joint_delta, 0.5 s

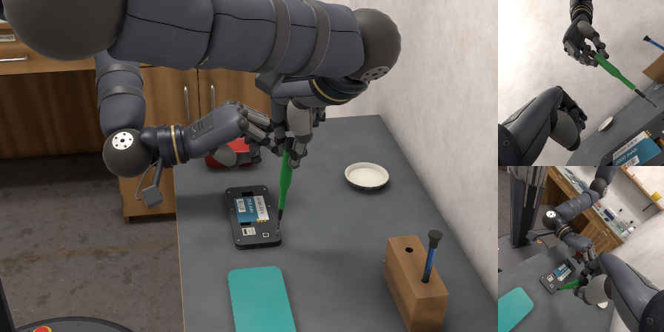R joints 69 34 -91 69 119 -73 -97, 511 -149 1029, -3 2 -100, -51 86 3, 2, tips 16 36 125, 16 62 125, 7 45 63, -10 43 56, -21 40 52. L joints 21 -2 -84 60 -76 -89 106, 490 -36 961, 83 26 -49, -51 2 -86, 0, tips 21 -44 81, 17 -48 124, 6 -44 74, -10 -40 66, -23 -38 60. Torso joints 921. Base. Camera 509 -868 1489, -6 83 -56, 100 7 -1

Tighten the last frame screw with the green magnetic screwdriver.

R495520506550471498426498t501509497i502491497m500500500r500499499l501500500 Lt500500500i500500501m500500501r500500500l500500500 B500500500
